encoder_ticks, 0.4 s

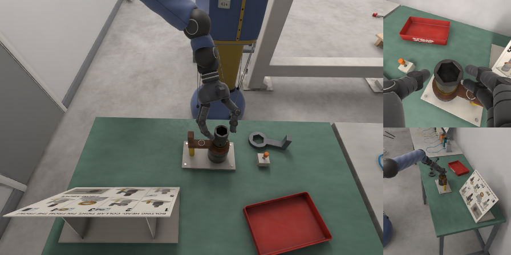R joints 122 32 -123 106 -40 -13 -130, 943 -70 1042, 65 26 -71, 37 -93 0, 65, tips 0 -44 177, 15 43 178, -15 43 178. Torso joints 594. Base. Camera 1331 -134 1634, -56 -6 -83, -7 100 -2
3432,2415,652,3252,1592,1896,571,65,0,-44,177,15,43,178,-15,43,178,594,0,0,2048

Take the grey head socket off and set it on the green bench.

3424,2416,650,3252,1599,1887,568,32,0,-24,174,15,27,176,-15,26,176,594,0,0,2048
